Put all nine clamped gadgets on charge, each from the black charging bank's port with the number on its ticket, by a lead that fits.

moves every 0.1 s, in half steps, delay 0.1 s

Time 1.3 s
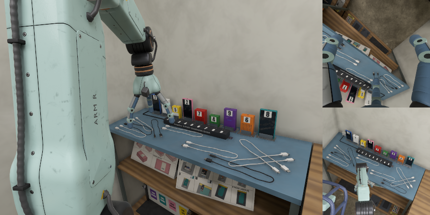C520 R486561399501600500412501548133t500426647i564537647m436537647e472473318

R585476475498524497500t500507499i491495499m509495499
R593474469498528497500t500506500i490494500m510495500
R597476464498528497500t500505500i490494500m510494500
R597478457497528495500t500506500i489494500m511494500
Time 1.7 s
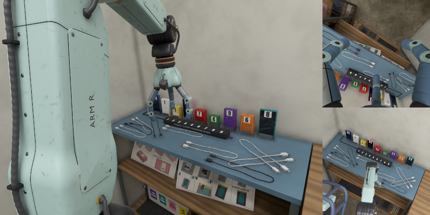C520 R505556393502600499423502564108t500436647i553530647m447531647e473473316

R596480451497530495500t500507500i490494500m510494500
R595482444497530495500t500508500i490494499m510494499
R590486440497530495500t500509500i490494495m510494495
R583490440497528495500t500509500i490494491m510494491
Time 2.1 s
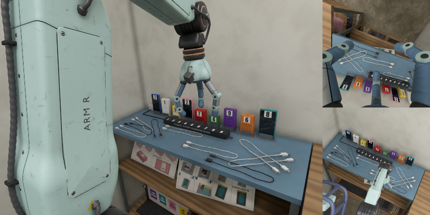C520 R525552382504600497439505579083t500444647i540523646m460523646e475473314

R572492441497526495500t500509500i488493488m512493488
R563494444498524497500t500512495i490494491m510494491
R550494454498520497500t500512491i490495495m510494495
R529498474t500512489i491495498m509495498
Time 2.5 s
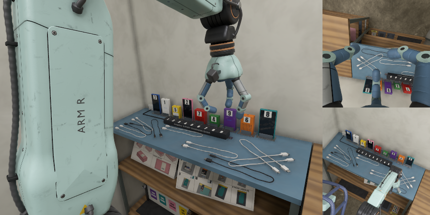C520 R540550370506600495455507589052t500458644i526515634m474515634e476473313

R509500492t500512491i489494499m511494499
R500500500499500498500t500509495i495497500m505497500
Rt500507498i496497500m504497500
Rt500505499i497498500m503498500
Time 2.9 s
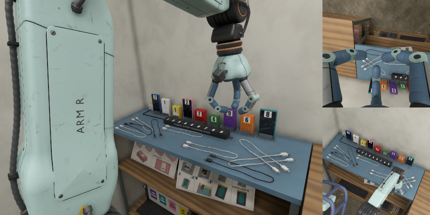C520 R543550367507600494458508590027t500473633i516509633m484509633e476473313

Rt500504500
Rt500507500
Rt500506500
Rt500506500
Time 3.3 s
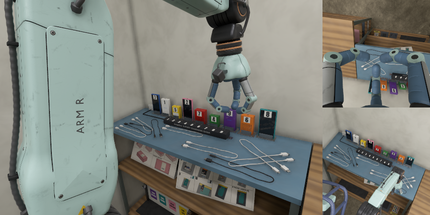C520 R543550367507600494458508590018t500481633i514508633m486508633e476473313

Rt500501499i498499499m502499499 B501501499
Rt500505496i491495494m509495494 B505504497
Rt500502499i498499499m502499499 B511509494
Rt500506497i494497496m506497496 B519515489
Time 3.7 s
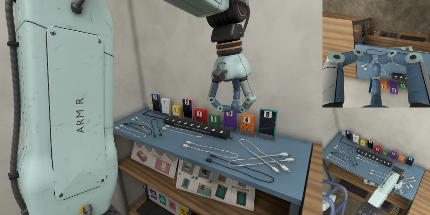C520 R543550369507600494458508591007t500485630i509505629m491505629e476473316

Rt500499502i505503503m495503503 B526520485
B531524482
B536528480
B540531477
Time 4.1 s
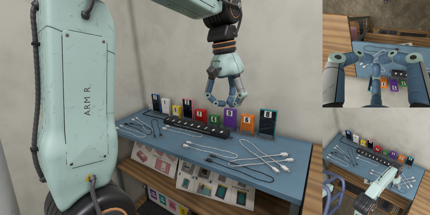C520 R543550379506600494462508592013t500485632i512507632m488507632e474473326

B543533475
B545534474
B546535474
B546535474
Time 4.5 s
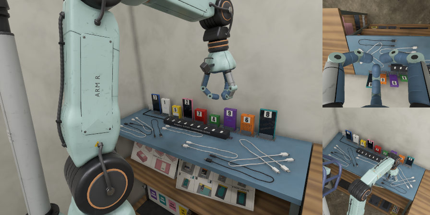C520 R544550399506600493470508595015t500484632i513508632m486508632e471473355

B544534474
B542532475
B538530478
B534526480
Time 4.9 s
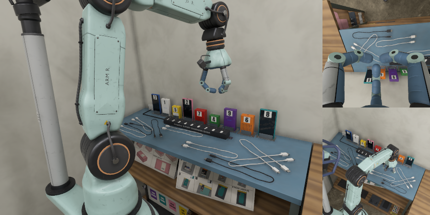C520 R547550416505600493478508597015t500484632i513508632m486508632e471473377

B529522483
B522517487
B516513491
B509508495
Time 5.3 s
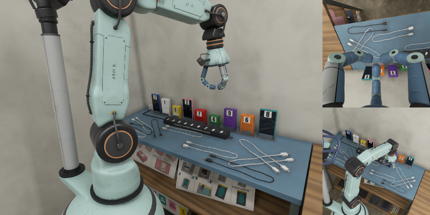C520 R549550425505600492481508598015t500484632i513508632m486508632e471473388

hold
hold
hold
hold
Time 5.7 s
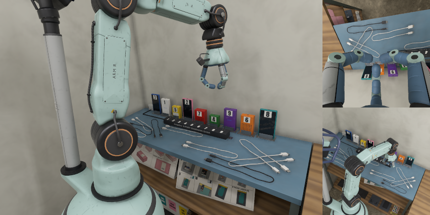C520 R549550426505600493482508598015t500484632i513508632m486508632e471473390

hold
hold
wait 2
R500506500
R500516500e500516500
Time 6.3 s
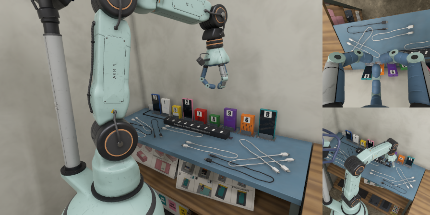C520 R549550426505600493482508598015t500484632i513508632m486508632e471473390

R499526499e500530500
R497534497e499544501
R499538499500500500500e499546501
R501552501e501548501
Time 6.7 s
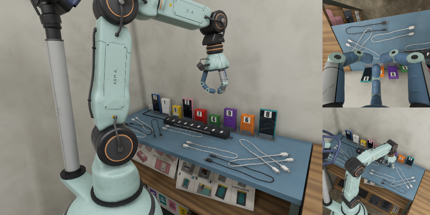C520 R549557426505600492482508598015t500484632i513508632m486508632e471481391

R501550501e501544501
R500544500e500542500
R500540500e497542500
R500540500e499542501
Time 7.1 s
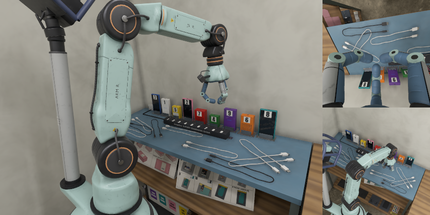C520 R549567426505600492482509598015t500484632i513508632m486508632e471490391

R501542501e499540501
R501540501e499540501
R501540501e499540501
R500538500e499540501
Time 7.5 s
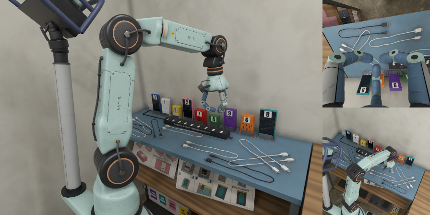C520 R549576426505600492482509598015t500484632i513508632m486508632e472499391

R500540500e499540501
R500542500e499540501
R501544501e500542503
R501542501e500542503
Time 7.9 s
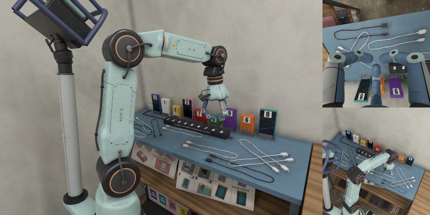C520 R549584426505600492482509598015t500484632i513508632m486508632e471506392

R500542500e497542503
R500542500e497542503
R500542500e499544504
R500540500e496544504
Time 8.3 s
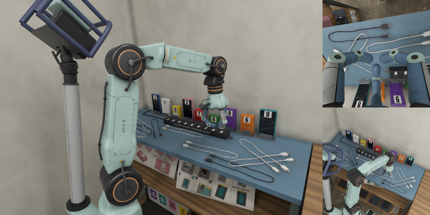C520 R549593427505600492482509598015t500484632i513508632m486508632e471515392

R500538500e496544504
R500534500e494544503
R500524500e494538503
R499512499e494522500
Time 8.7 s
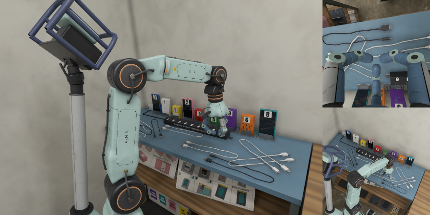C520 R549602427505600492482509598015t500484632i513508632m486508632e470526393

hold
hold
R500502500500500500500
hold
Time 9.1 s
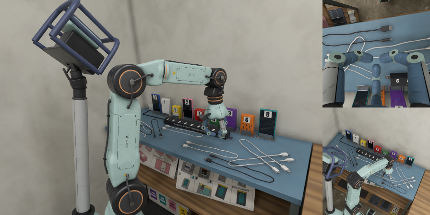C520 R549602426505600492482509598015t500484632i513508632m486508632e470527393

R500502500
R493504513503504500500
R477506536507514502500
R462508559513528502500
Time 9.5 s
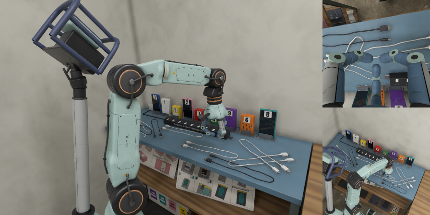C520 R548603428505600494484507599015t500484632i513508632m486508632e469527393

R455510571515540505500
R453510573518548507500
R455510571518554510500
R456508567518560513500
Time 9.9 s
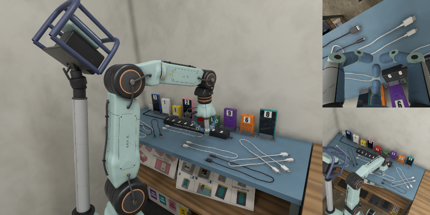C520 R537605445500600506520494598015t500484632i514508632m486508632e468527392

R461508563517560514500
R464508557512560516500
R464508555512560519500
R467508555511560520500
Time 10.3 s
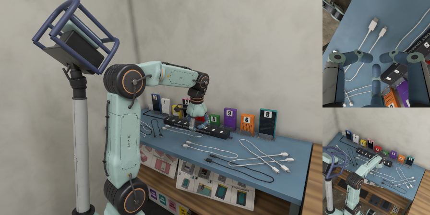C520 R529607459494598517562490578015t500484632i514508632m486508632e469527392

R468508550510558521500
R468508550507558524500
R468508550505558526500
R469508552504556524500
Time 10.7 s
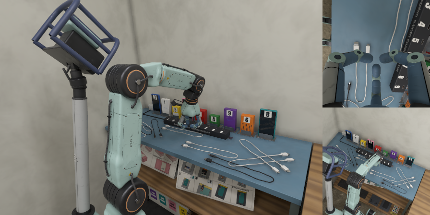C520 R522608470487596526590500544015t500484632i514508632m486508632e471528394

R468506550502556526500
R467506552501556530500
R467508552499556531500
R467508552499554531500
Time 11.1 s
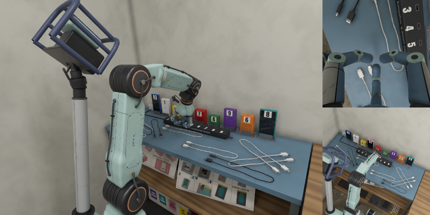C520 R514610482480592534598520504015t500484632i514508632m486508632e473529397

R467508555498554532500
R464510560497554534500
R461510563494552534500
R459514564492548535500
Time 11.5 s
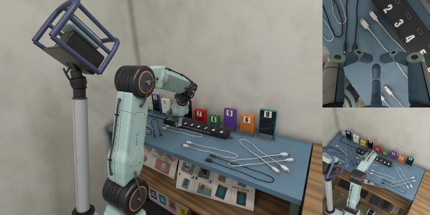C520 R507611493474588540587540470015t500484632i514508632m486508632e475530400

R461520563489544535500
R464530557490538532500
R474538542488530525500
R484532524491518517500
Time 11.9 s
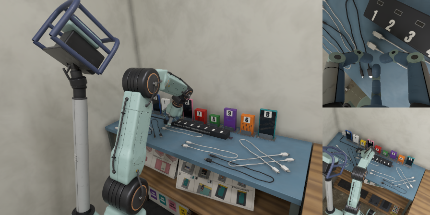C520 R498618506465584542559555441015t500484632i514508632m486508632e480534410

R493516510497508508500
R497504503
R500500500500500500500
hold
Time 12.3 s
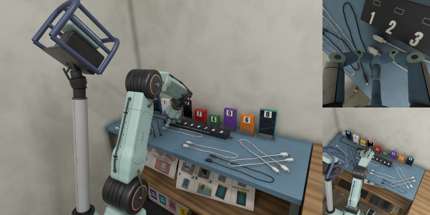C520 R497620508463583542555556438015t500484632i514508632m486508632e481535412

hold
R493512504
R487524510
R483530511
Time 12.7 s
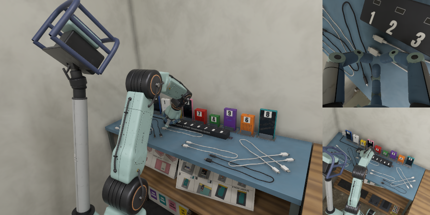C520 R496622509463583542555556438015t500484632i514508632m486508632e481536413

R484530510
R490526507
R496520504
R499514501
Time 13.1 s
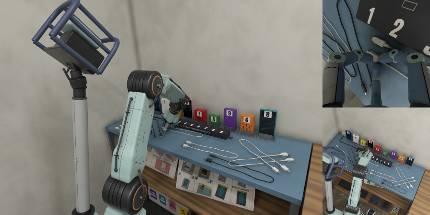C520 R494627511463583542555556438015t500484632i514508632m486508632e482537415

R497510500
R500506500
hold
Rm499501502
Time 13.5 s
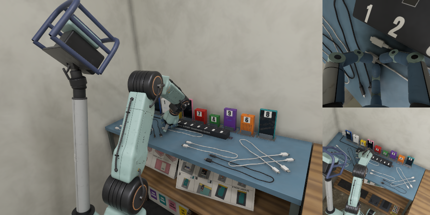C520 R494629511463583542555556438015t500484632i514507632m487507631e482537416

Rm499501502
R499502501t500505500i496498500m504498500
R497508500
R496512501t500505500m505498499
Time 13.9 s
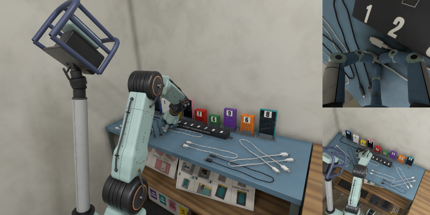C520 R494629511463583542555556438009t500488632i511505632m489506632e482537416

Rt500504500i496499500m504498500
R497510503t500499500i498501501m502500501
Rt500501499i497500499m502500499
Rt500503498i496499497m504499497
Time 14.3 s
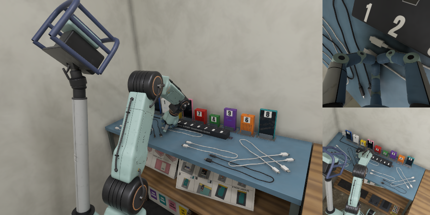C520 R494629510463583542555556438005t500489632i510504632m491504632e482537416

hold
hold
Ri496500498
Ri496500498m504500498
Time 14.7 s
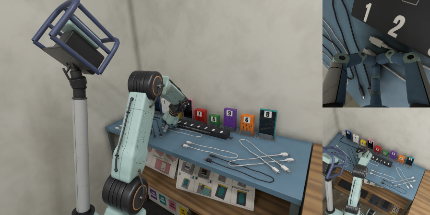C520 R493630510463583542555555438003t500491631i509503631m491503631e482537416

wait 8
R497504503
R497498503
R497492503
R499486501
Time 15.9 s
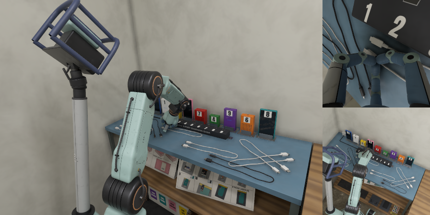C520 R493629511463583541555555438002t500492630i509504632m491504631e482537416

R500476500t500501500
R500468500
R500468500i496499498
R500472500m504498498
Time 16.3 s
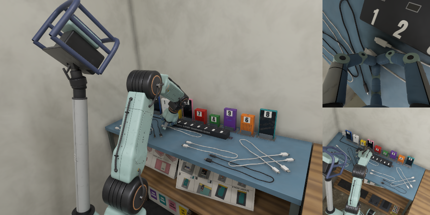C520 R493625511463583542555556438002t500492631i509504631m492504631e481536415

R500482500t500501500
R500494500
hold
hold
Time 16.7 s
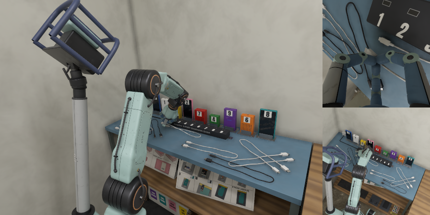C520 R493621511463583542555556438002t500492631i509504632m492504632e480536413

R500480500502496493500t500502499
R500460500503490486500
R500454500506482475500
R501458501508474462500i495499498
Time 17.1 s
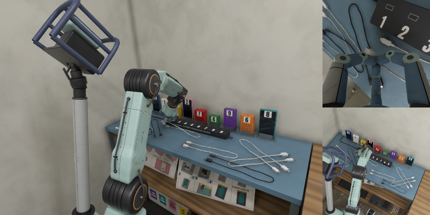C520 R493617511466584541560554440002t500493631i509504632m492504632e479534412

R503460500509468452500
R506462500509466449500
R510466502508466448500m505498497
R511470503507464446500
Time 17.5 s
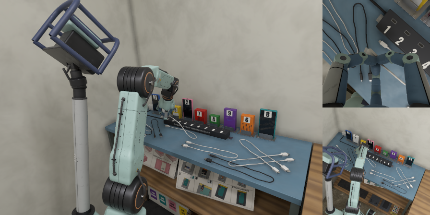C520 R495607511488590542588529462001t500493631i508504632m491504632e474531405

R514476509505464448500
R518484513502464448500
R521494519501464449500i495498497
R522500523498464449500
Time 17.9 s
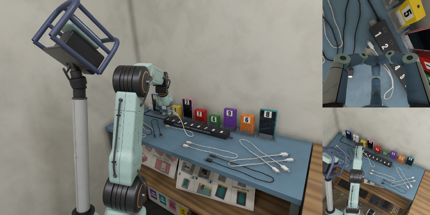C520 R499602513512589544599492489001t500493631i509504632m491504632e472530403

R521506524497464448500
R521512524495462449500
R521514524494462450500
R521516524492462452500
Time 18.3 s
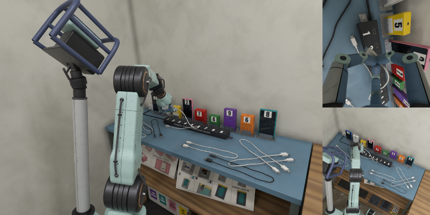C520 R504604518530583547591460513001t500493631i508504632m491504632e472531405

R521516527492462455500
R524518527492466457500
R524516527492472463500
R521514524493478470500
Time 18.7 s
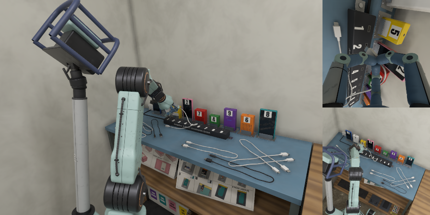C520 R509607524543573553565435538001t500493631i508504632m491504632e472532410

R512508516496486484500
R504502504499496496500
hold
hold
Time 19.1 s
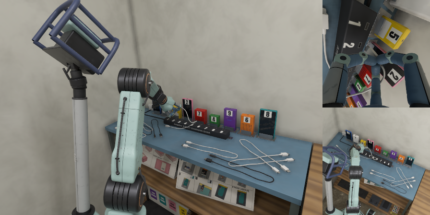C520 R512608527547569555551428547001t500493631i508504632m491504632e473534413

R499504499499496496500
R497508497496492493500
R496510496493490493500
R493512496493488493500
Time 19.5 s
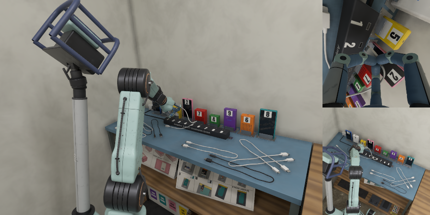C520 R512609527547569555548427549001t500493631i508504632m491504632e473533413

R493512496494490491500
R496510496496492493500
R501508499496494496500
R507506502
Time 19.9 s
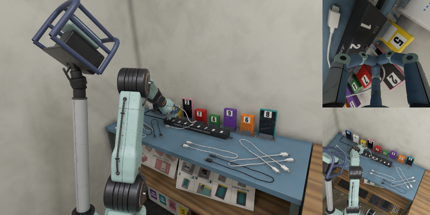C520 R510612526547568556540427556001t500493631i508504632m491504632e473533413

R508506503
R507504502
R503504500
R500508500
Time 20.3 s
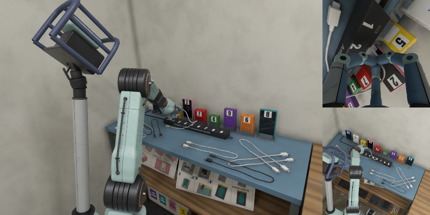C520 R512613526547569556539428557001t500493631i508504632m491504632e473534413

R497510500
R497512500
hold
hold
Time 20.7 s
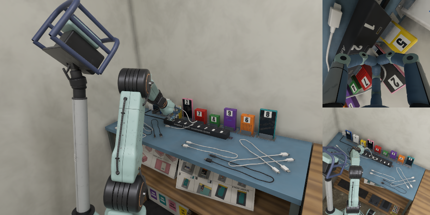C520 R511614526547569556539427557001t500493631i508505632m492505632e473534414

Rt500501500
hold
R501508501t500502499i494496496m506496496
R501512501t500505497i490494492m511494492
R500516500t500508495i486491489m514492489
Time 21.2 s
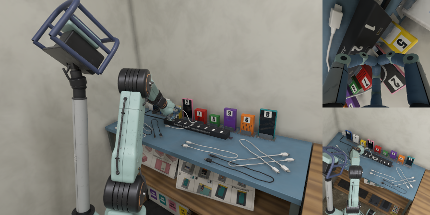C520 R511614526547568556539427557001t500494630i508506632m491505632e473534414

R500520500i486491488m515491488
R501524501
R501526501
R501528501
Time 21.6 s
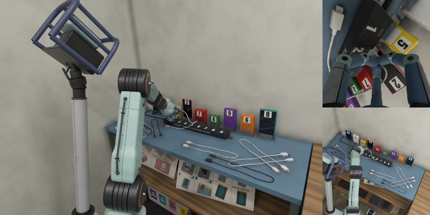C520 R511615526547568557539427556001t500496630i508507632m491507632e473534414

R503532503
R503534503
R501530504
hold
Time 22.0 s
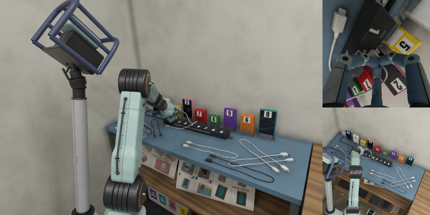C520 R511616526547568557538427556001t500497629i508508632m491507632e473534415

R503518503
R504508504
R503500506
R501494504
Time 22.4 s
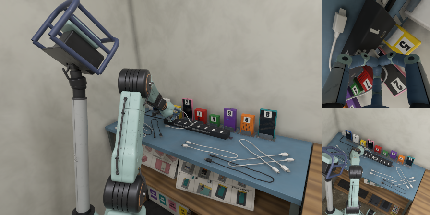C520 R511616526547568556539427557001t500496629i508507632m492506632e473534414

R503494503
R501494501
R501494501
hold
